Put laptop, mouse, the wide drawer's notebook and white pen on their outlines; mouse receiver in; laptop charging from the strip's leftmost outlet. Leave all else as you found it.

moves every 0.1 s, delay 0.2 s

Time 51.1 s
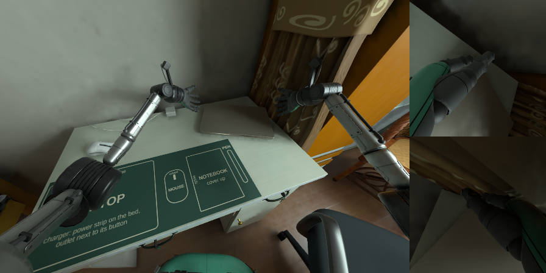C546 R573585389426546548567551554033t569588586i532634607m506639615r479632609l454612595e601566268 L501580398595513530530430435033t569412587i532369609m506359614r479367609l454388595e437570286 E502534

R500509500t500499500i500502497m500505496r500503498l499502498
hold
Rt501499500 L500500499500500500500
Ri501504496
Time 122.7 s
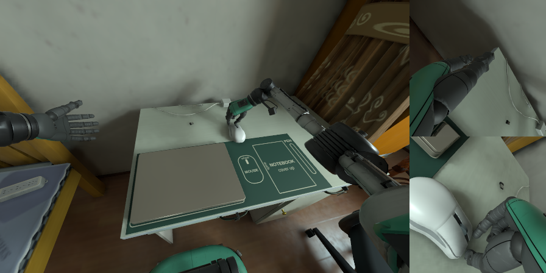C547 R541609381492598518402496478010t515529624i515564625m507544574r490540567l479539560e581556301 L422565334576524560559435452034t569412587i532367608m506359614r479367609l454388594e387569214 E487536

hold
R501500498
R501500495
R501500494
R501499494i500501500
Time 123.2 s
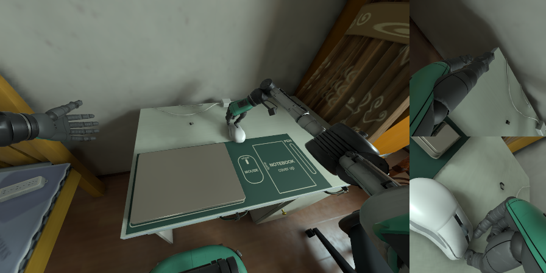C547 R541610380492598518402496479010t515529624i515564625m507544574r490540567l479539560e583556300 L422565334576524560559435452034t569412587i532367608m506359614r479367609l454388594e387569214 E487536

R502499494
R501500494
R501500494
R501500493
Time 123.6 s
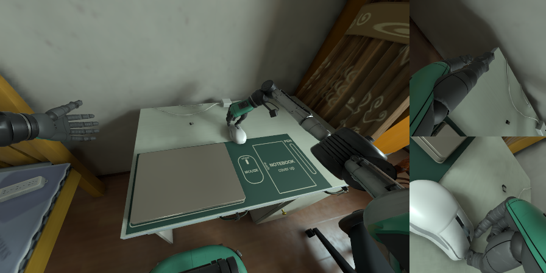C547 R542609378492598518402496479010t515529624i515565625m507544574r490540567l479539560e586557298 L422565334576524560559435452034t569412587i532367608m506359614r479367609l454388594e387569214 E487536

R501499493
R501499494
R501500494
R501500494
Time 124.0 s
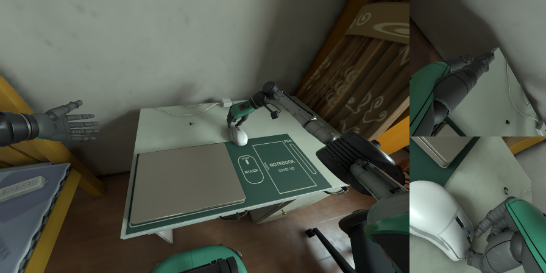C547 R542609375492598518402496479010t515529624i515565625m507544574r490540567l479539560e589558296 L422565334576524560559435452034t569412587i532367608m506359614r479367609l454388594e387569214 E487536

R501500494
R501499494
R501499494
R501499494
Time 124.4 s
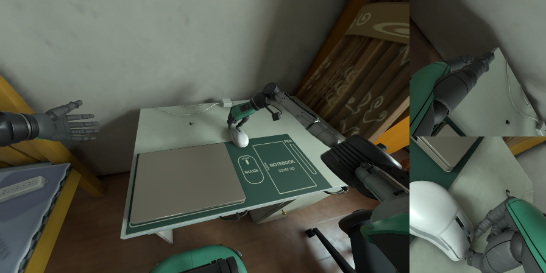C547 R542609373492598518402496479010t515529624i515565625m507544574r490540567l479539560e592559294 L422565334576524560559435452034t569412587i532367608m506359614r479367609l454388594e387569214 E487536

R501500494
R501500493
R501500493
R501499494
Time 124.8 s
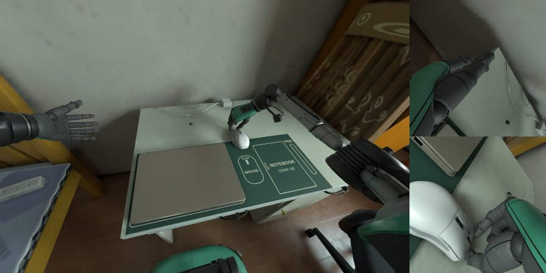C547 R543609370492598518402496479010t515529624i515565625m507544574r490540567l479539560e594560292 L422565334576524560559435452034t569412587i532367608m506359614r479367609l454388594e387569214 E487536

R501499494
R501500494
R501500494
R501499494e508497496
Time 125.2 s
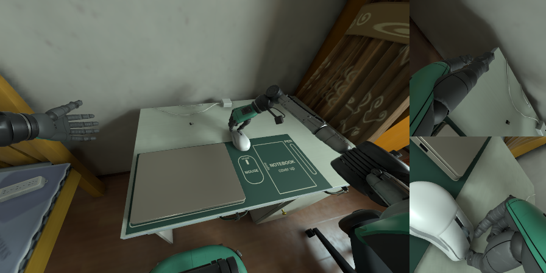C547 R543609368492598518402496479010t515529624i515565625m507544574r490540567l479539560e597560290 L422565334576524560559435452034t569412587i532367608m506359614r479367609l454388594e387569214 E487536

R501499494
R501499494
R501499494
R501499493
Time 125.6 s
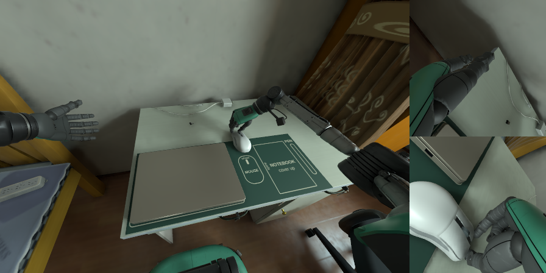C547 R543609365492598518402496479010t515529624i515565625m507544574r490540567l479539560e599559288 L422565334576524560559435452034t569412587i532367608m506359614r479367609l454388594e387569214 E487536

R500500500i500499500
R500500502t503500500
hold
Rt503500500
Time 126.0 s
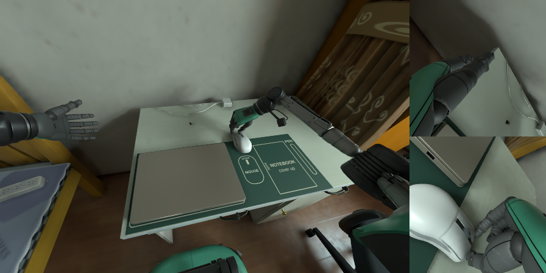C547 R543609365492598518402496479010t514529624i515564626m507544574r490540567l479539560e600559288 L422565334576524560559435452034t569412587i532367608m506359614r479367609l454388594e387569214 E487536

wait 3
R501499499
R501497499
R501496498
R500495497t503500501
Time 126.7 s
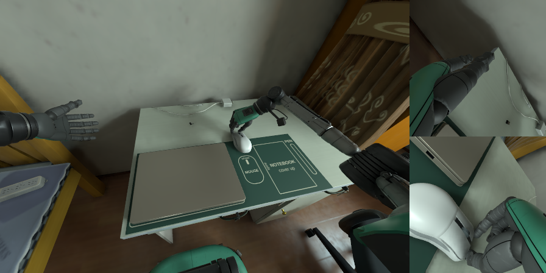C547 R544608365492598518402496478010t515529624i515564626m507544574r490540567l479539560e600559288 L422565334576524560559435452034t569412587i532367608m506359614r479367609l454388594e387569214 E487536

R501496496
R501498495
R501500495t502501500
R501501494
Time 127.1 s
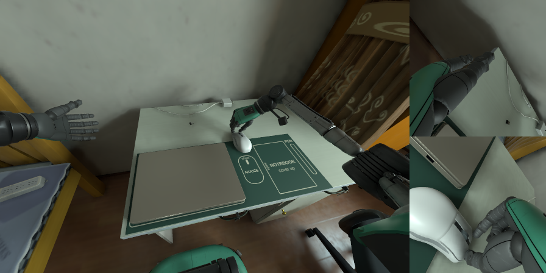C547 R544607364492598518402496478010t514529625i515564626m507544574r490540567l479539560e601559287 L422565334576524560559435452034t569412587i532367608m506359614r479367609l454388594e387569214 E487536

R500499500500500500500
R500499501t506502500
Rt506502499
hold
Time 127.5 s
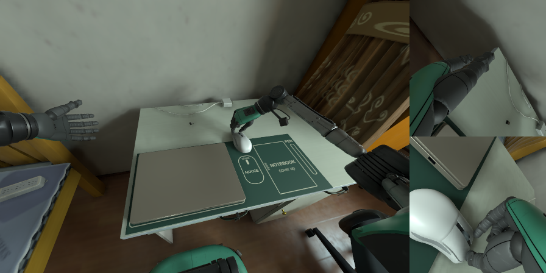C547 R544607364492598518402496478010t514529625i515564626m507544574r490540567l479539560e601559287 L422565334576524560559435452034t569412587i532367608m506359614r479367609l454388594e387569214 E487536

hold
hold
R499500502499500501500t505502500
R497500505
R497502506t505502500
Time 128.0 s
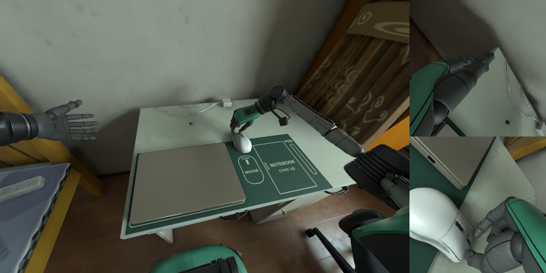C547 R544607364492598518402496478010t515529624i515564626m507544574r490540567l479539560e601559287 L422565334576524560559435452034t569412587i532367608m506359614r479367609l454388594e387569214 E487536

R498504505
R499506502t501500500
R500506500t500499500
R501504497t499499500
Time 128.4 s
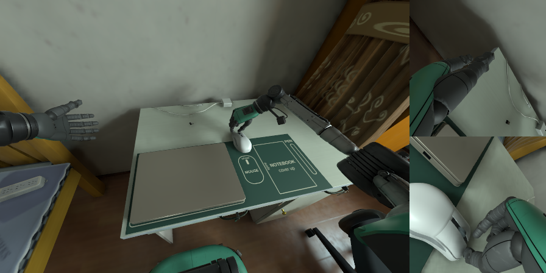C547 R543608366491598517403495478008t518531624i515564626m507544574r490540567l479539560e598559289 L422565334576524560559435452034t569412587i532367608m506359614r479367609l454388594e387569214 E487536

R502502496
R502501496t499500500
R501500496t501499500
hold
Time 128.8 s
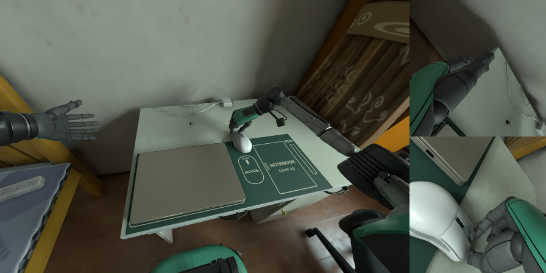C547 R543610365491598518403495478009t515530624i515564626m507544574r490540567l479539560e599560288 L422565334576524560559435452034t569412587i532367608m506359614r479367609l454388594e387569214 E487536

hold
Rt503499501
hold
Rt504498501
R501499498
R501498498
R501497497t505498500
R501496497
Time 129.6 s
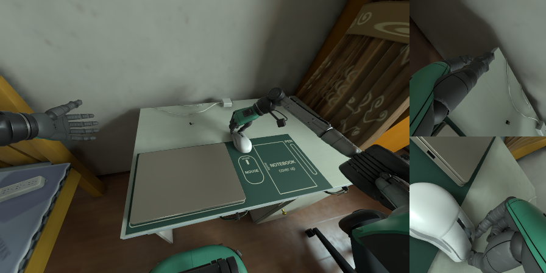C547 R543609365491598518402495478009t514530624i515564626m507544574r490540567l479539560e600560288 L422565334576524560559435452034t569412587i532367608m506359614r479367609l454388594e387569214 E487536

R501495497
R501495497i500500499
Rt506500500
hold
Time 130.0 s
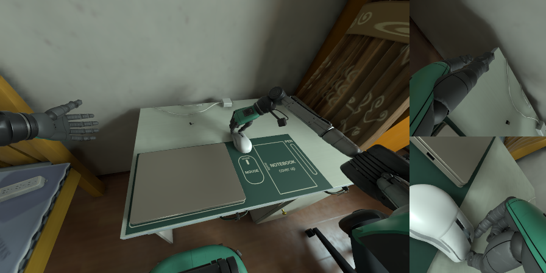C547 R544608364491598518403495478011t514528624i515564626m507544574r490540567l479539560e600559287 L422565334576524560559435452034t569412587i532367608m506359614r479367609l454388594e387569214 E487536

hold
Rt505502501i500500501
R500498499t505497501i500505501
R499489500t505490500i500510500
R499481502500501500500t505482499i500515500
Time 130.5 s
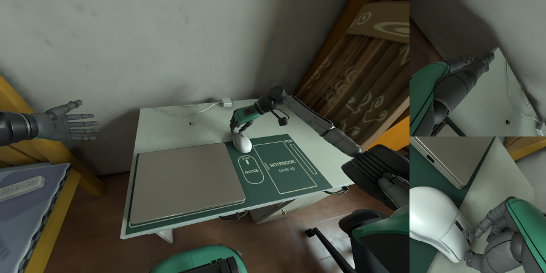C547 R544607364491598518403495478012t515528625i515565625m507544574r490540567l479539560e600559287 L422565334576524560559435452034t569412587i532367608m506359614r479367609l454388594e387569214 E487536

R500481501499508501500t502478499i500517500
R500489498498515501500t497482499i500518500
R500496496498519501500t496484500i500518500
R501497495498520502500t496489500i500514500
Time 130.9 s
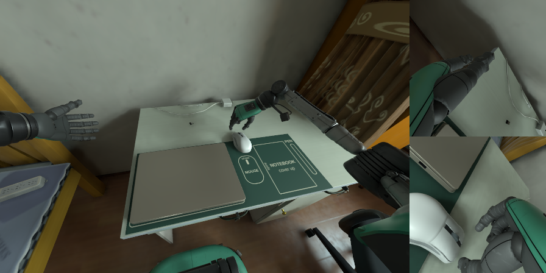C547 R544601364492598517401495485040t519508624i515582626m507544574r490540567l479539560e603557286 L422565334576524560559435452034t569412587i532367608m506359614r479367609l454388594e387569214 E487536

R501498494498520502500
R501497493498520502500
R501497493498520501500
R502497493498520501500e515488487
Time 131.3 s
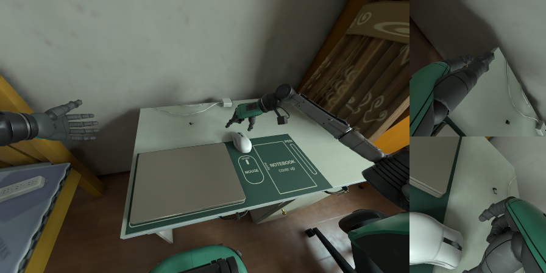C547 R544601362495599516401493514062t515495624i515599626m507544574r490540567l479539560e610556280 L422565334576524560559435452034t569412587i532367608m506359614r479367609l454388594e387569214 E487536

R501498493497520502500e514487489
R501498493497520502500
R501499493498519502500
R501498493498519501500
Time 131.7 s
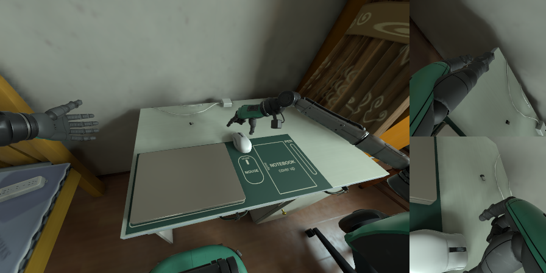C547 R544599359497599513410492542062t515494624i515599626m507544574r490540567l479539560e615551275 L422565334576524560559435452034t569412587i532367608m506359614r479367609l454388594e387569215 E487536

R501498493497520501500
R501497493497520501500
R502498493498520502500
R501498493498520502500
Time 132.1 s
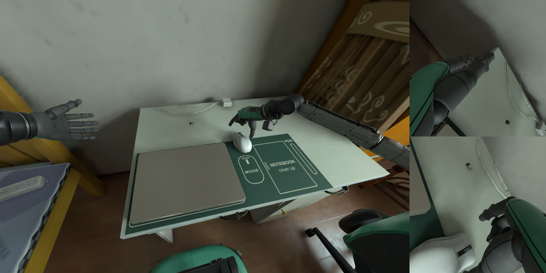C547 R545599356499599510425492566062t515494624i515599626m507544574r490540567l479539560e618548272 L422565334576524560559435452034t569412587i532367608m506359614r479367609l454388594e387569214 E487536

R501497493498520502500
R501497493497520501500
R501498493497520501500
R501498493497520501500
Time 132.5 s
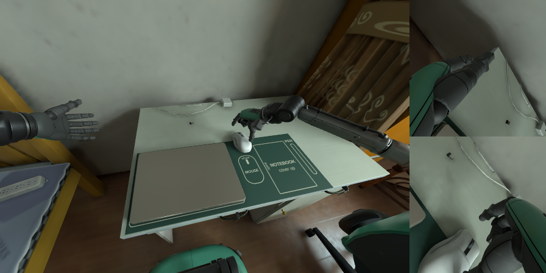C547 R545598353499600508447493584062t515494624i515599626m507544574r490540567l479539560e620546270 L422565334576524560559435452034t569412587i532367608m506359614r479367609l454388594e387569214 E487536

R501498493498520502500
R501498494498519501500
R501499496498512501500
hold
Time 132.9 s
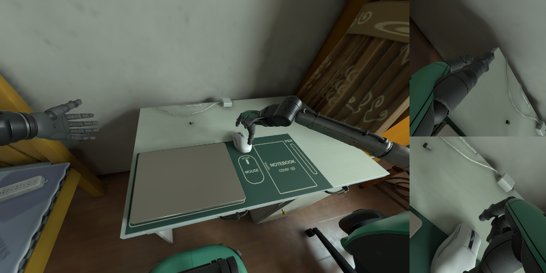C547 R546597350499600505473495596062t515494624i515599626m507544574r490540567l479539560e619548270 L422565334576524560559435452034t569412587i532367608m506359614r479367609l454388594e387569214 E487536

hold
hold
hold
hold
R499500499
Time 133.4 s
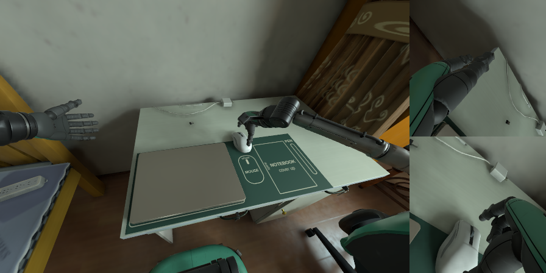C547 R546597350499600503480497598062t515494624i515599626m507544574r490540567l479539560e619548270 L422565334576524560559435452034t569412587i532367608m506359614r479367609l454388594e387569214 E487536

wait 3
Rt500499500i500502499m500500501
Rt500492498i501510496m499503512r500500504l500500501
Rt499481493i503521490m497527535r498509528l501500515
Rt499475486i505526484m497564538r496543547l497520540
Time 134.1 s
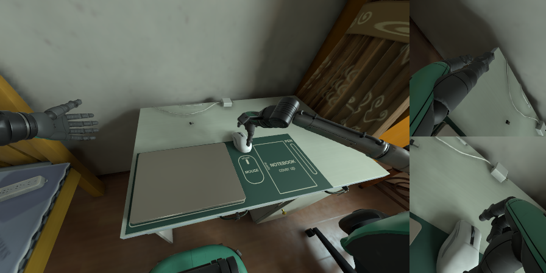C547 R546597349499600503480497598063t515494624i515600625m506544575r490540567l479539560e619548270 L422565334576524560559435452034t569412587i532367608m506359614r479367609l454388594e387569214 E487536

Rt500478485i505521485m499579520r493580535l492562538
Rt500487488m500557501r498580509l489583508
Rt501494493m501529492r502550491l493565485
Rm500511495r503520491l499527484
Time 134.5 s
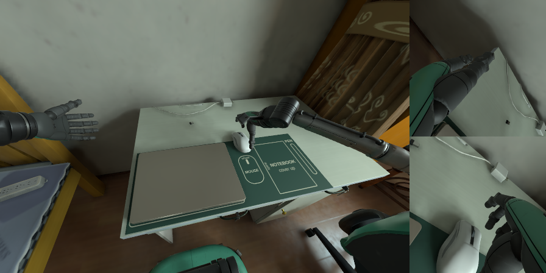C547 R546597349499600503480497598096t514465609i521628608m504620613r484611614l471594604e619548270 L422565334576524560559435452034t569412587i532367608m506359614r479367609l454388594e387569214 E487536

Rm500505498l501507492
R501503500t500505506i500494505m500497504r501496504l503496504
R501510500499500499500t500510509i500490509m500492507l502495505
R501515500t500508507i500498501m500499500l500500501
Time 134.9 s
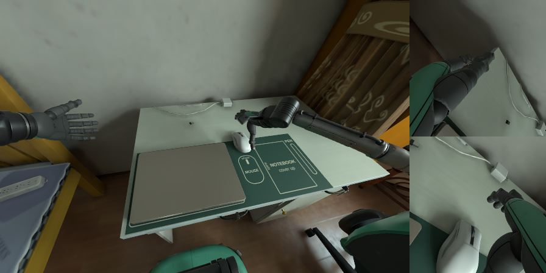C547 R546597350499600503480497598096t515464606i521630607m504630608r487631605l470622587e619548270 L422565334576524560559435452034t569412587i532367608m506359614r479367609l454388594e387569214 E487536

R500516500499500499500t501520510i500490505m500494502r500495504l500501500
R500515500t501500500i500497502m500496503r500496503
R500514500499500500500t500497498i500499502m500497503l501499501
R501513500t500494497i500501501m500498503l500499501
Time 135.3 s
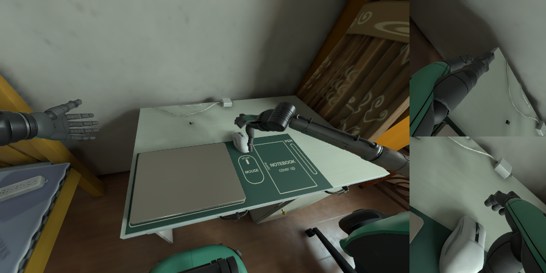C547 R546603350500600502480498598096t515479617i521620613m504624612r488623611l471619591e618551271 L422565334576524560559435452034t569412587i532367608m506359614r479367609l454388594e387569214 E487536

R500512500t500517507i500491504m500495502
R500509500t500499499i500499501m500499501
Rt500507503i500495502m500497501
Rt500491496i500505498m500502500
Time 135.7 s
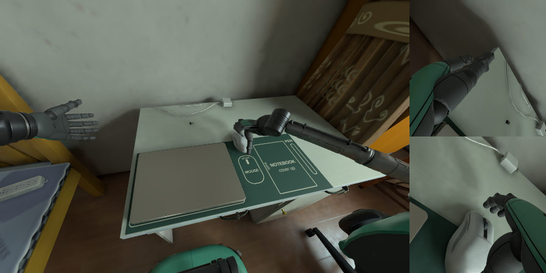C547 R546608350500600501480499598096t515482619i521616617m504619617r488621612l472617592e617553270 L422565334576524560559435452034t569412587i532367608m506359614r479367609l454388594e387569214 E487536

hold
Rt500494497
R500501499
R500502500
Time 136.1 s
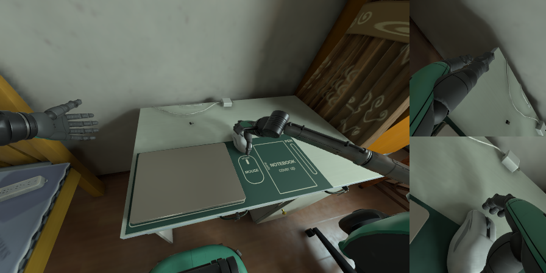C547 R546609350500600501480499598096t515475616i521619616m504620617r488621612l471617592e617553270 L422565334576524560559435452034t569412587i532367608m506359614r479367609l454388594e387569214 E487536

R500503500
R500504500
R500504499
R500504500
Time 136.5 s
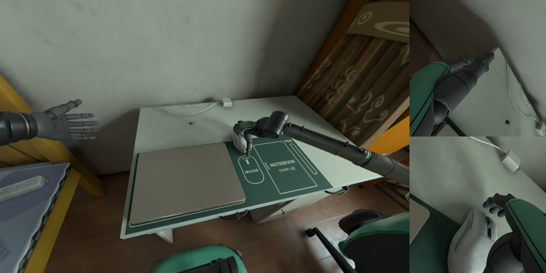C547 R546610350500600501480499598096t515474615i521620615m504620617r488621612l471617592e617553270 L422565334576524560559435452034t569412587i532367608m506359614r479367609l454388594e387569214 E487536

R500504500
R501504500
R501504500
R500504500
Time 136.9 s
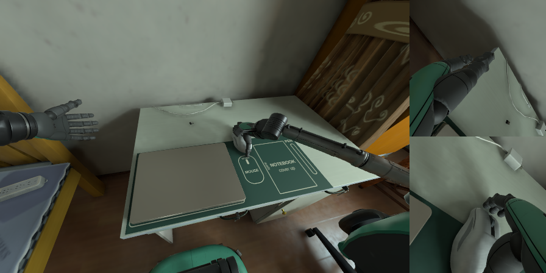C547 R546612350500600501480499598096t515474615i521620615m504620617r488621612l471617592e617554270 L422565334576524560559435452034t569412587i532367608m506359614r479367609l454388594e387569214 E487536

R500499500t499500500
hold
hold
hold
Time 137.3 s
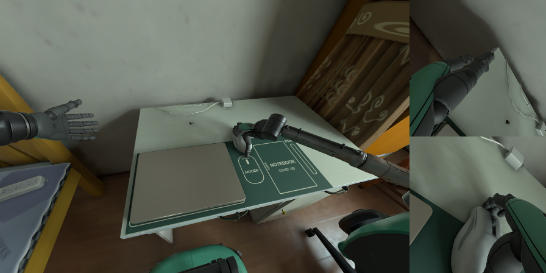C547 R546612350500600500480500598096t515474615i521620615m504620617r488621612l471617592e617554271 L422565334576524560559435452034t569412587i532367608m506359614r479367609l454388594e387569215 E487536

hold
hold
R500499500t500503502i500496503m500496503r500496503l500496504
R500498500t500505503i500494504m500495504r500495504l500495504
Ri500494504m500495504r500495503l500495504
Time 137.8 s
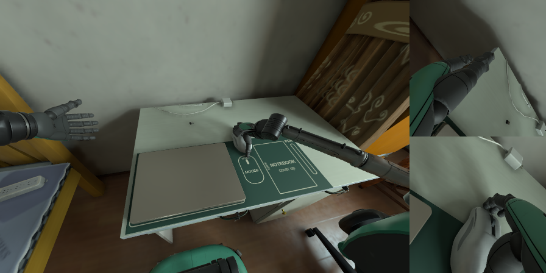C547 R546612350500600501480499598096t515474615i521619616m504620617r488620613l471616593e617554270 L422565334576524560559435452034t569412587i532367608m506359614r479367609l454388594e387569214 E487536

Ri500494503m500494503r500495503l500495504
Ri500494503m500494503r500495503l500495504
Rt500503502i500495503m500493503r500496503l501495504
Rt500504502i500500501m500494503r500495503l501495503
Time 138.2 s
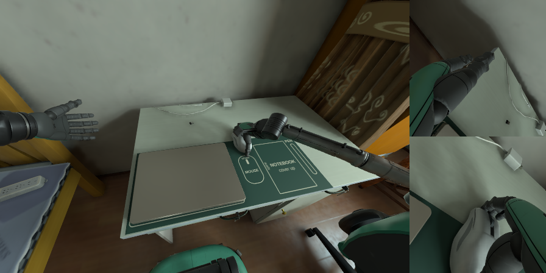C547 R546611350500600501480499598096t515477617i521612621m504614621r488614618l471609599e617554270 L422565334576524560559435452034t569412587i532367608m506359614r479367609l454388594e387569215 E487536

Rt500505503i500502499m500494503r500495503l500494504
Rm500493503r500494502
Rt500506503m500492502r500499500l500498501
Rt500508504m500492502l500499501
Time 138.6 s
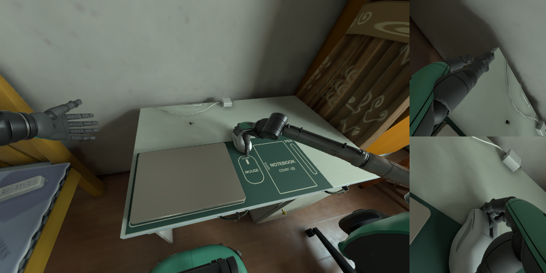C547 R546611350500600502480498598096t515480619i521612621m504612624r488609621l472603603e617553270 L422565334576524560559435452034t569412587i532367608m506359614r479367609l454388594e387569215 E487536

Rt500506503m500492501
Rt500503501l500501500
Rt500509503i500497501m500498500
Rt500514504i500495502m500497501l500501499
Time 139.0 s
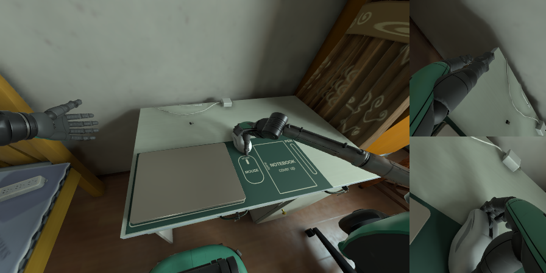C547 R546610350500600501479498598096t515480620i521613620m504609624r488609620l472602604e617553271 L422565334576524560559435452034t569412587i532367608m506359614r479367609l454388594e387569215 E487536

R500501499501500500500t500520505i500492503m500495501r500498501
R500499500502500500500m500494501
R500498500503500500500m500493501r500497501
R500498500504500501500t499517504r500496501
